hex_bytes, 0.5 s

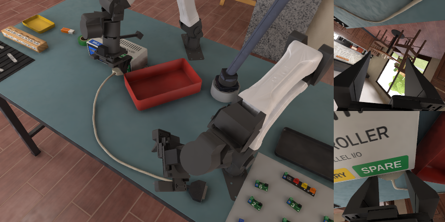R -159 621 732, -11 97 -20, 84 -2 -55, 54. L -6 556 291, -82 56 14, 8 34 -94, 75. Camera 665, 2 76 65, 100 -3 0

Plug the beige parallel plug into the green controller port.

7AF7E980B8047FD807694800801800800800800000
